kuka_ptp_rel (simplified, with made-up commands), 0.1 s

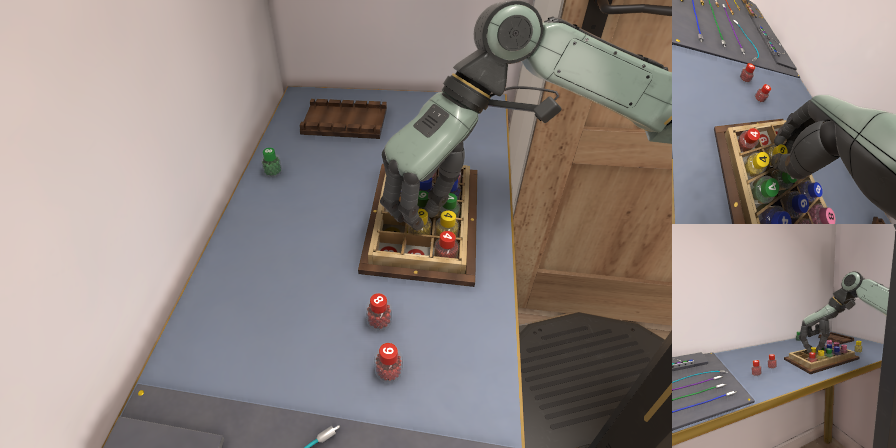R joints -66 -9 122 25 -83 -39, 149 398 58, 0 5 -100, -31 95 4, 13, tips 20 39 148, 31 71 149, 8 70 150, -14 52 68. Torso joints 634. Base. Camera -350 592 574, 70 -9 -71, -21 -97 -8

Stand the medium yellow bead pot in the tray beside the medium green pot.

PTP_REL {A1 0.01, A2 -0.03, A3 -0.03, A4 0.01, A5 0.05, A6 -0.03}
GRIP(0.0)
SET_thumb({thumb_x -0.1, thumb_y -3.8, thumb_z 1.4})
SET_index({index_x 0.8, index_y 2.1, index_z 1.4})
SET_middle({middle_x 0.2, middle_y 2.1, middle_z 2.0})
